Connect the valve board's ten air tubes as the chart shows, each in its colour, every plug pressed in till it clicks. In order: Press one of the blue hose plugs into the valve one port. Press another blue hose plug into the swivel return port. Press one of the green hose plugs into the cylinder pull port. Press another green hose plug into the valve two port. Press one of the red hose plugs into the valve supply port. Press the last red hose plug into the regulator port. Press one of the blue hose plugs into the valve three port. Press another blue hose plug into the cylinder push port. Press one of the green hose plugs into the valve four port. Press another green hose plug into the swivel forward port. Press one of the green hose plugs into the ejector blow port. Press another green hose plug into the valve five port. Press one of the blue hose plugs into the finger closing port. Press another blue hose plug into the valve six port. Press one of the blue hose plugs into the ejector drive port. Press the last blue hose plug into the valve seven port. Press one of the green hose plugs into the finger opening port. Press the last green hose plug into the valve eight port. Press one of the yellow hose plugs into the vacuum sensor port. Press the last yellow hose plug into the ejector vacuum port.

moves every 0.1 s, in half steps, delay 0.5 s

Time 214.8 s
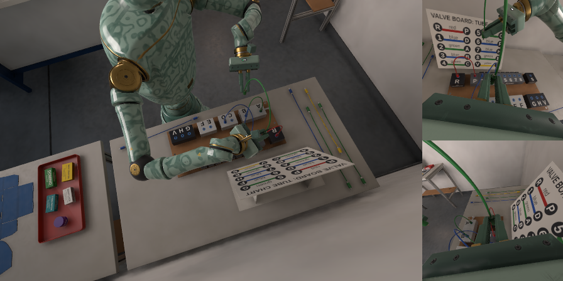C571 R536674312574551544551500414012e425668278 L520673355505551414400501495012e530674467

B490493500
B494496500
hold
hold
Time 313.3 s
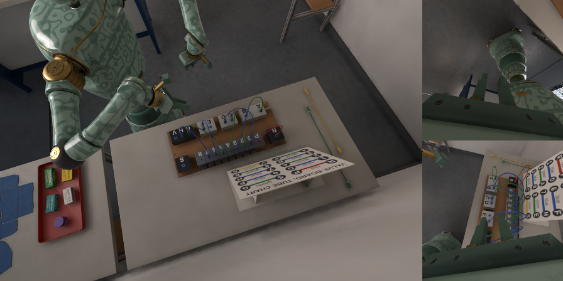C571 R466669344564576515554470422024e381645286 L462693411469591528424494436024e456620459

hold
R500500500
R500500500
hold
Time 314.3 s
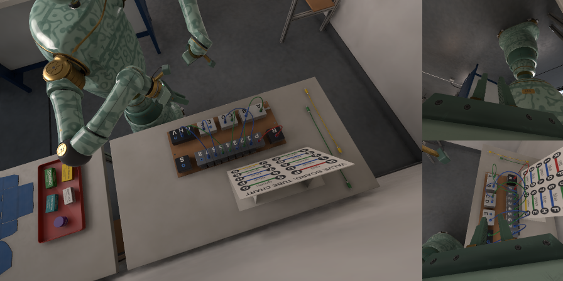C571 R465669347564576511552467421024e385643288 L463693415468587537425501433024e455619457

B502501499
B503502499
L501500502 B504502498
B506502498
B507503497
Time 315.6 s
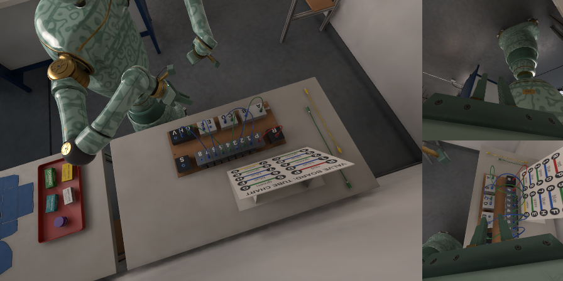C571 R470669347564576510551467420024e389644288 L469693415468587538424501435024e461620457

B516508494
B517508493
B518508493
B519509493
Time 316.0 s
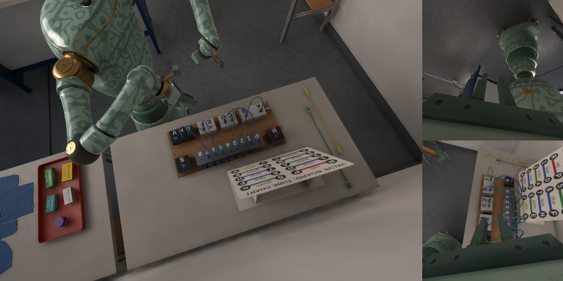C571 R475669346564576509550467420024e393644289 L475693415469587538423501436024e468620456

B521509492
B521509492
B522510492
B523510491
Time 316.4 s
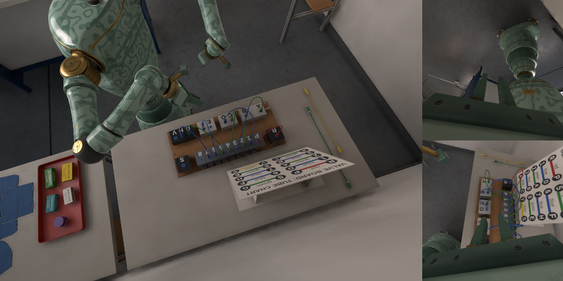C571 R481669346564576507548467419024e398644290 L483693414470587539422501437024e477620456

B523510491
B524511491
B525511491
B525511490
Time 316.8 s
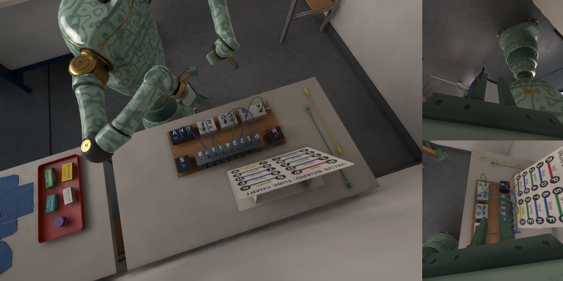C571 R489669344564576506546468418024e405644291 L492693412470587540421501439024e487620455

B526512490
B527512490
B527512490
B527512490
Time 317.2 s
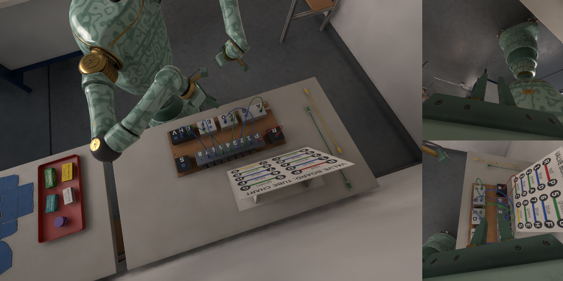C571 R498669343564576504544467416024e412644291 L503693411472587540419501441024e499620453

B527512489
B528512489
B528513489
B528513489
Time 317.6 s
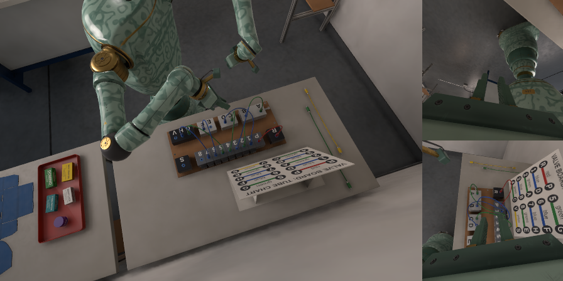C571 R508669341565576502542467415024e420644292 L515694409473587541417501444024e512620451

B529513489
B529513489
B529513489
B529513489
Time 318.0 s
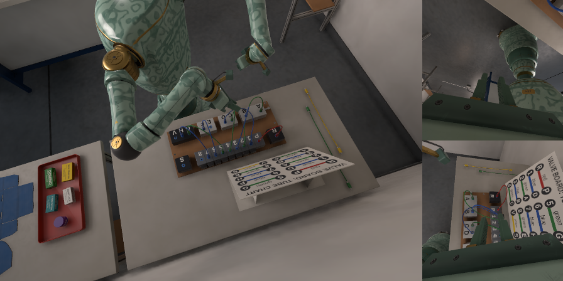C571 R518669338565576500539468414024e429644292 L527693406474587542416501446024e525620448

B529513489
B529513489
B529512489
B528512489
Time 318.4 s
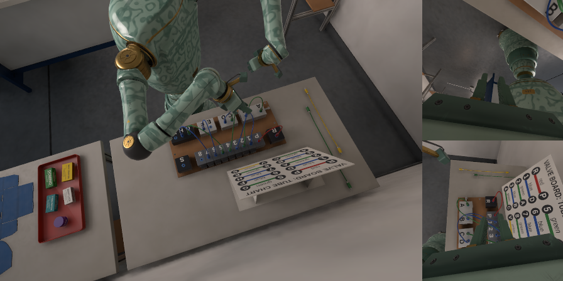C571 R528669336565576498536468413024e438644292 L539694403475587543414501449024e539620445

B528513489
B528513489
B528512490
B528512490
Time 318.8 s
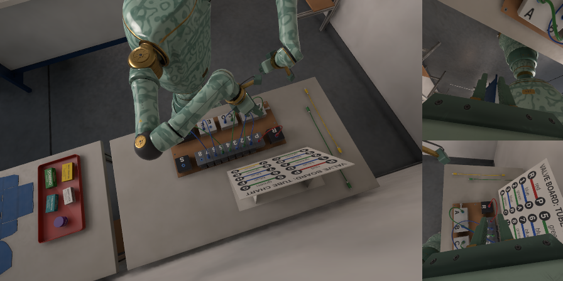C571 R538669332564576496533467411024e446644292 L552694399477587544412501452024e553620442

B527512490
B526512489
B526511490
B525511490
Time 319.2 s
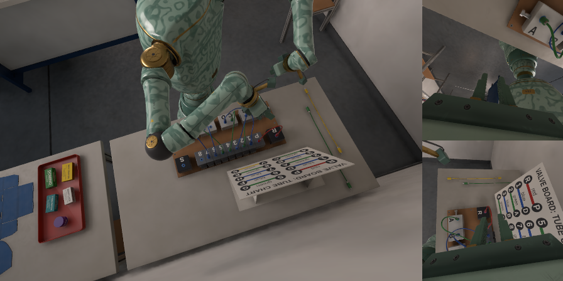C571 R548669329564576494530467410024e455644292 L564693395478587544411501455024e566620438

B524511491
B524511491
B524511491
B523510491
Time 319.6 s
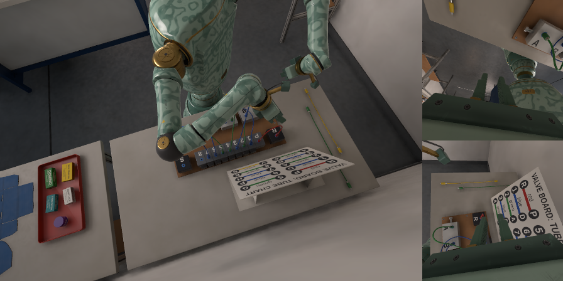C571 R557669325564576492527467410024e463644291 L575693391480587545409501458024e579620434

B522510491
B522510492
B521509492
B519508493
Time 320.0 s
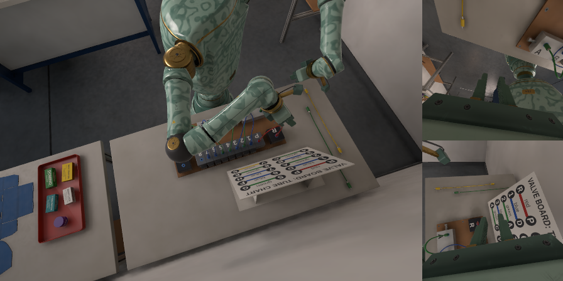C571 R566669322564576490525467409024e471644290 L585693387481587546408501460024e590620430

B518508493
B518508493
B517508493
B516507494
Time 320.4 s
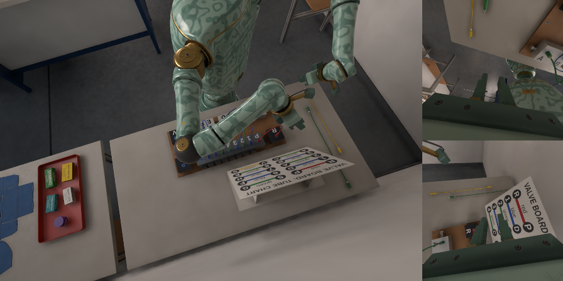C571 R573669319564576489523467408024e477644289 L594693383482587546407501462024e600620426

B515507495
B514506495
B512506495
B511505495
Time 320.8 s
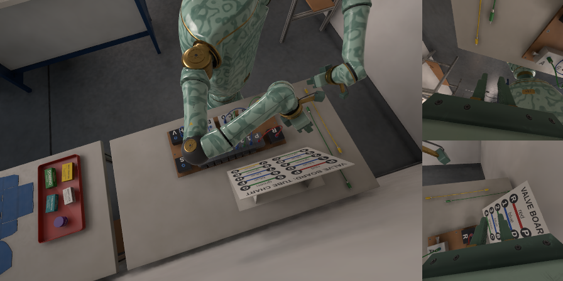C571 R579669316563576487521467408024e483644288 L601693380483587546407501464024e608620422

B511505496
B510504497
B508504497
B507503497
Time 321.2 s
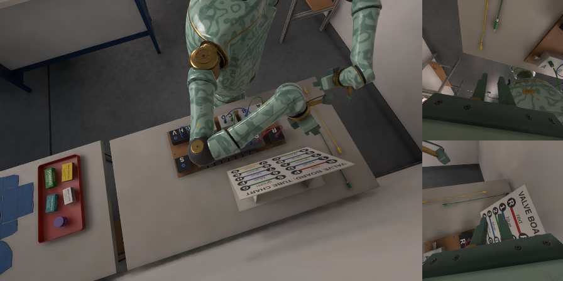C571 R584669313563576486519468407024e487644288 L607694377484587547406501466024e615620419

B506502498
B504502498
B503502498
hold
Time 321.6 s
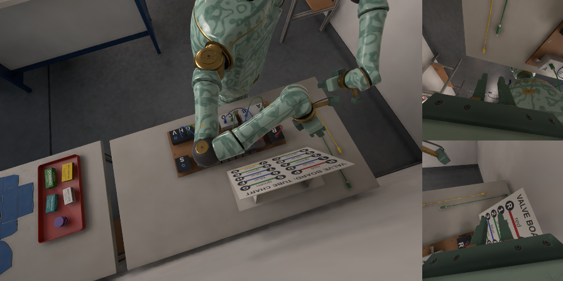C571 R587669312563576486518468407024e490644287 L611694375484587547406501467024e619620417

B501501500
hold
hold
hold
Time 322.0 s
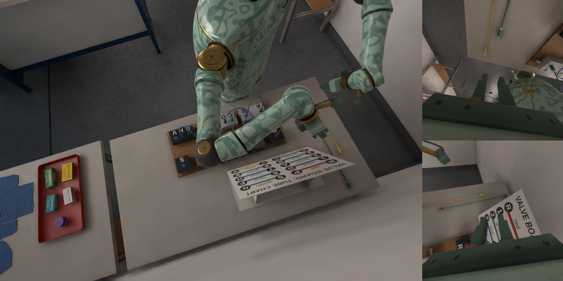C571 R588669311563576485518468407024e491644287 L613694374484587547405501467024e621620416

hold
L499508498
L500520496
L501540493
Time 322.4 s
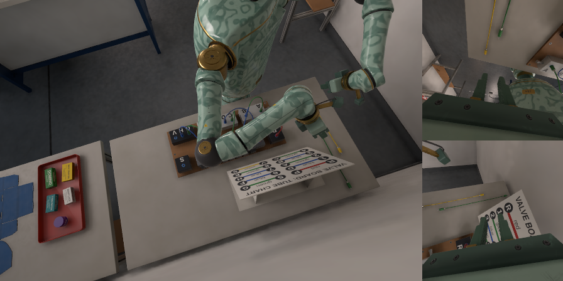C571 R589669311563576485518467407024e492644287 L613693375484587547405501467024e622620416

L502560490500502500500
L501578488
L501588488497502499500
L500592491
L499588494
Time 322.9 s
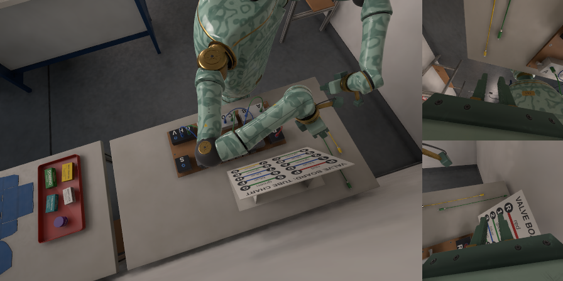C571 R589669311563576485518467407024e492644287 L613698374484587547405501467024e622623415

L501574497498502501500
L499556498
L500534500
L500518500
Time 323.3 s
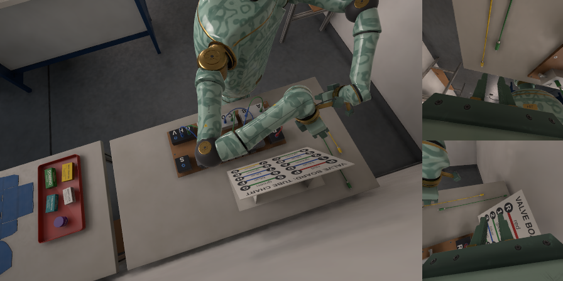C571 R589669311563576485518467407024e492644287 L614716371485587547405500468024e621636410

L500508500e504514503
Le506512508
hold
hold
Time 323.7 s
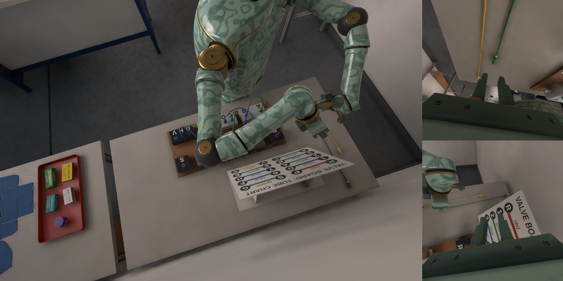C571 R589669311563576485518467407024e492644287 L614728370485587547405500469024e620645408

hold
hold
hold
R498498501
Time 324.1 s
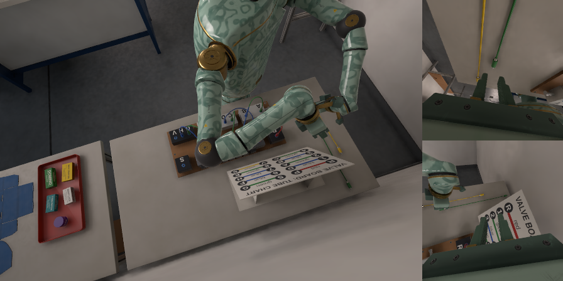C571 R589669311563576485518467407024e492644287 L614730370485587546405500469024e620647409

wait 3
L499506503
L497516504
L498528505
L496538506
L496540506
L497538504499500498500
L499532503
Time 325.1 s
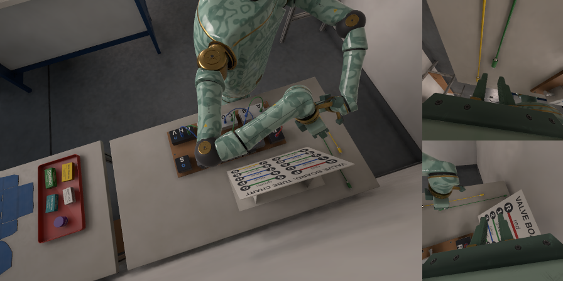C571 R589669311563576485518467407024e491644287 L614731371485587546405500469024e620648409

L498526501
L500518500
L500512500
hold
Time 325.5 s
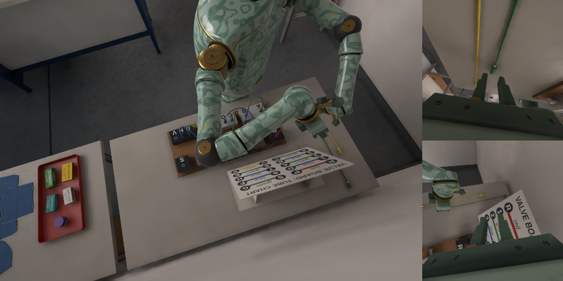C571 R589669311563576485518467407024e492644287 L613738372485587546405500469024e619654408

hold
hold
L500502500500500500477
L500498500
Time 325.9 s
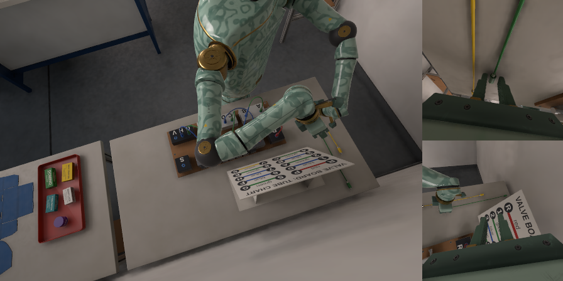C571 R589669311563576485518467407024e492643287 L613743372485587546405500469024e618657408

L501498502
hold
hold
hold
hold
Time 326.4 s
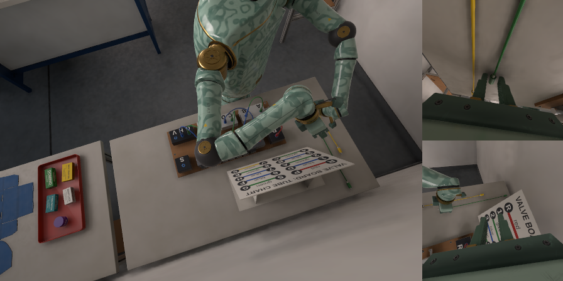C571 R589669311563576485518467407024e492644287 L613743371485587546405500469012e618657407

hold
L498494501
L498486501
R501500502498498501500 L499478503
R504506505499496503500 L497470508
R511518510495490509500 L493468519
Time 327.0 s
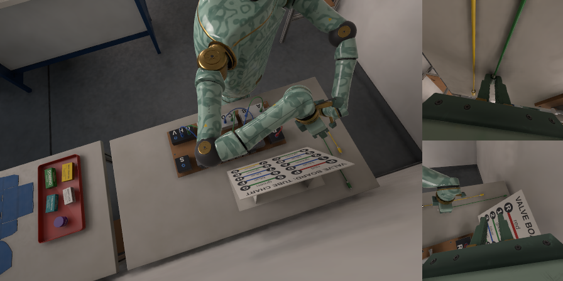C571 R589669311563576485518467407024e491644287 L613743372485587546405500469012e618657408

R520534515491480513500 L490470531
R532548520485470520500 L484478545
R539562526481464525500 L480484556
R542566529478460528500 L478488561
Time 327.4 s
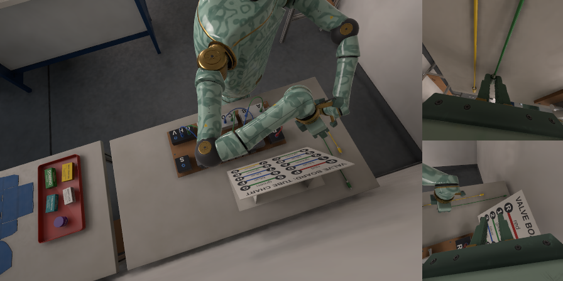C571 R589670311562577486519467408024e492644287 L613739372485588546405500469012e620653409

R540566528476458529500 L477488564
R538562524475460527500 L478488561
R537562522474460525500 L477490559501498502500
R536558520472460525500 L481490558
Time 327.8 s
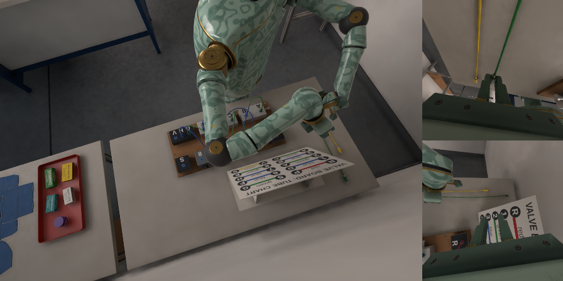C571 R595680315554584489542462417024e503644287 L610734381486588546405501469012e626647416

R535556519470460525500 L480490556
R534554519470462525500 L479492554
R535552519469462524500 L481492553
R535550517469462524500 L482490551
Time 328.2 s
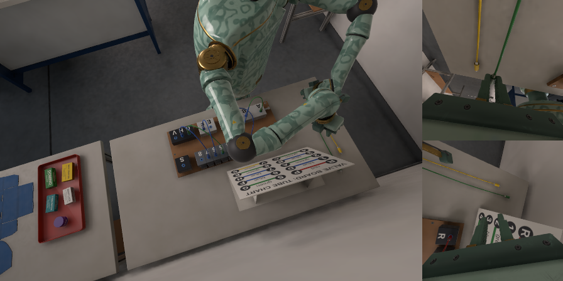C571 R604694320539591487571461442024e520644292 L605732394485588546405500469012e633643425

R535550517469462524500 L482490551
R534548515466462523500 L482492551
R536548516466462523500 L480492552
R536548516468464522500 L482492551
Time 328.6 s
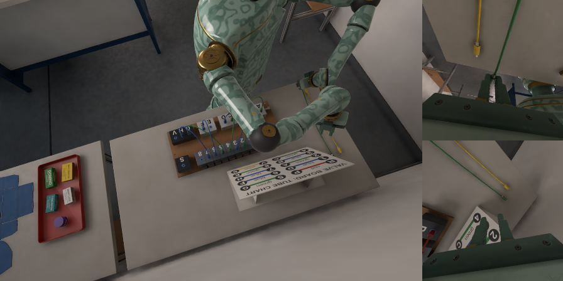C571 R612706324527593475591467474024e537643300 L601731405485588546405500469012e636641433

R535550517467466520500 L483492548500498500500
R528544513472472516500 L486498540
R523536511479478512500 L488502530
R514526507488486508500 L492504520
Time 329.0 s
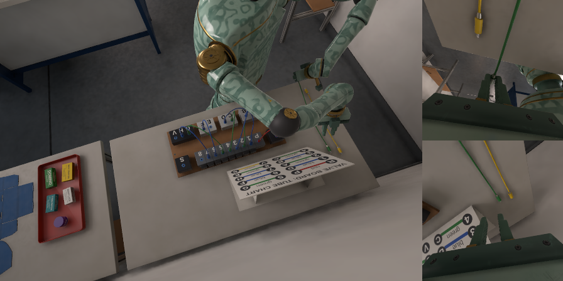C571 R620717327520589459598481507024e551643313 L598729416485588546405500469012e639639440

R506516504 L495506509
R500508500 L497504504
R498504501500500500500 L498502501
hold
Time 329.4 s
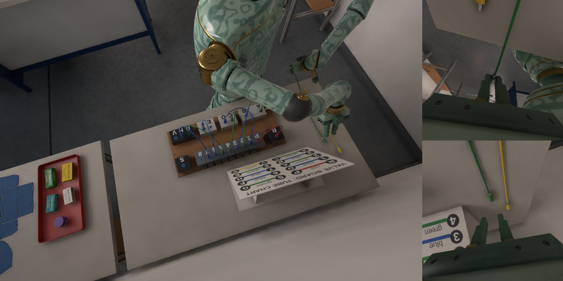C571 R626727330519582446595498530024e561648326 L595729424484588545405500468012e640639446

hold
hold
R498506501
R497516499
